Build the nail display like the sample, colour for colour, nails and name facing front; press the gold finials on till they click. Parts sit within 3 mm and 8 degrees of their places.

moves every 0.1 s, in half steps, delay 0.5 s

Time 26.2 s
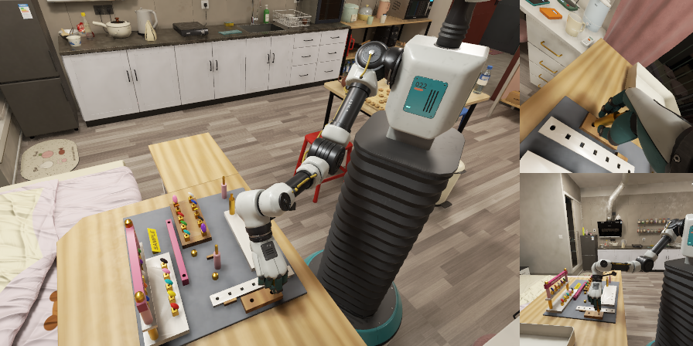C538 R519678362500600499546499411013t515531624i525558626m506560625r490540561l479539555e559630440

R466498583r499501499l500501499
R475502566500500500500
R486508540
R494514518i499492497r500501499l500501499
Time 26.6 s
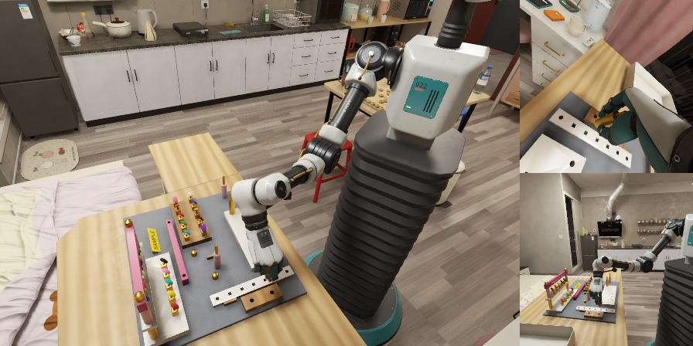C538 R515676371500600499545500411012t515531624i524558626m506560625r490541558l479540553e557633445

R501514504
hold
hold
hold
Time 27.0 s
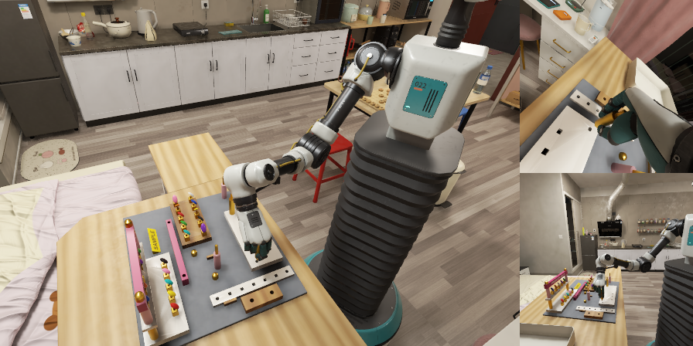C538 R509677386500600499545499411012t515531624i524558626m506560625r490541557l478541552e552638459

hold
R503498500
R503500498502500499500
R503502498
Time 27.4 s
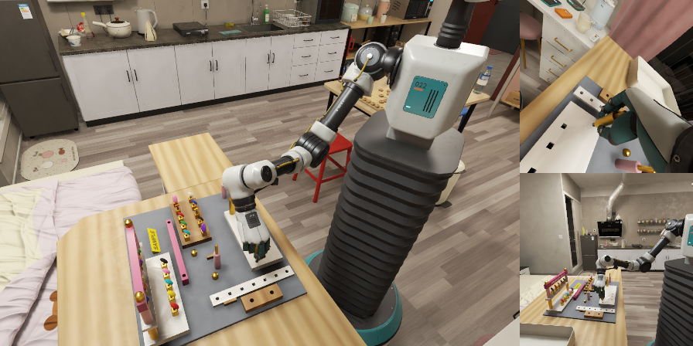C538 R508679387500600499545499411012t515531624i525558626m506559625r490542556l478542551e552639461

R503502498502500496500
R504502499
R503500500
R503502500
R503506500
R503508500
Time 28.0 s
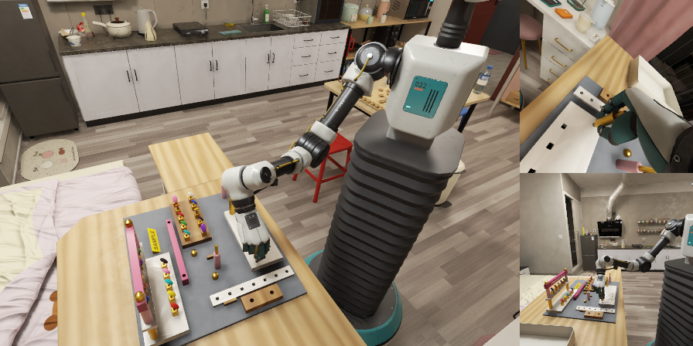C538 R508680387501600500545500411012t515531624i525558626m506559625r490542556l478542551e552639460

R503508500
R503508500
R503508500
R503508500
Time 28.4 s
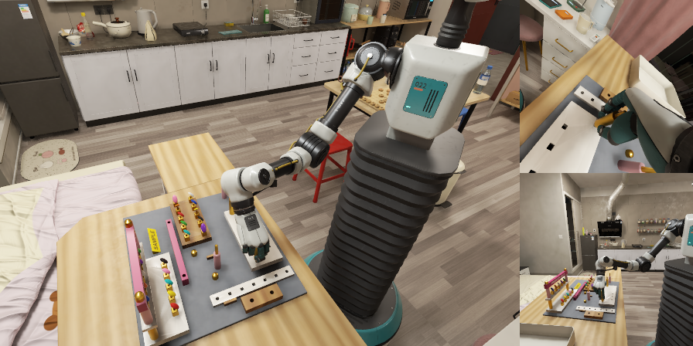C538 R508681386502600500545499411012t515531624i525558626m506559625r490542556l478542551e551638460

R503506500
hold
hold
Rt502509497i498495498m500496498r500501500
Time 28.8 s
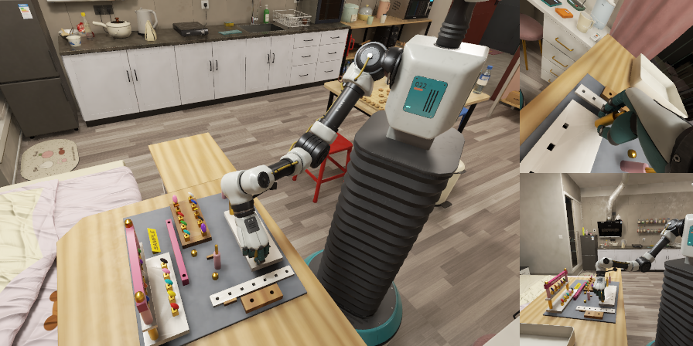C538 R508684386502600500545499411012t515531624i525558626m506559625r490542556l478542551e552638460

Rt501503499i499498499m500499499r500501500
Rt500499500i500501500m500501500r500499500
Rt500497500i500503500m500503500r500499500
Rt500495500i500505500m500505500
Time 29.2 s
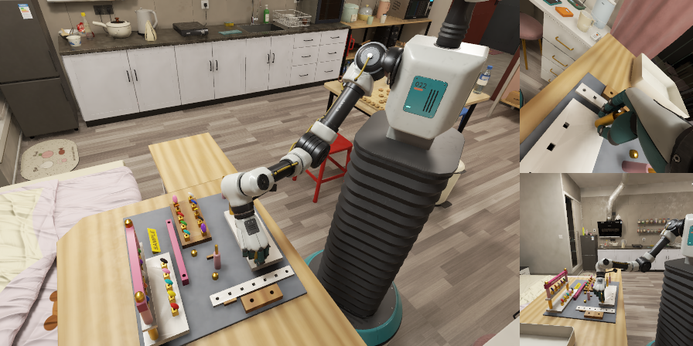C538 R508685386502600500545499411012t515531624i525558626m506559625r490542556l478542551e552638460

R504498502t500489500i501515499m500511500r500499504l500498504
Rt500494500i500511499m500509500l500499503
Rt500498500i499506499m500505500r500499507l501498506
Ri499500500l500500503
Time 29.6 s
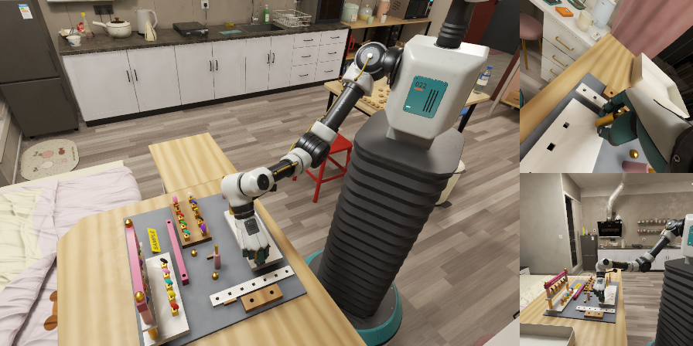C538 R508685386502600500545499411015t515530624i525559626m506560625r490542556l478542551e552638460

Rr500500504l500500503
R503494500r500500502l500500502
R503484500r500500502
R503466500
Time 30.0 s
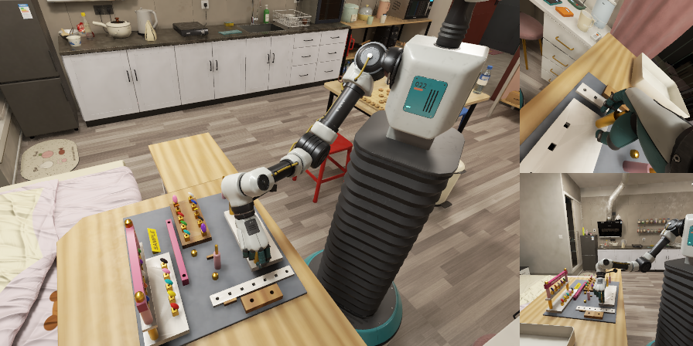C538 R508685387502600500545499411035t515522624i525571625m506571625r490541560l478541554e552638460

R501436502l501500501
R501414502
R503410500l500499501
R503422500l500499501
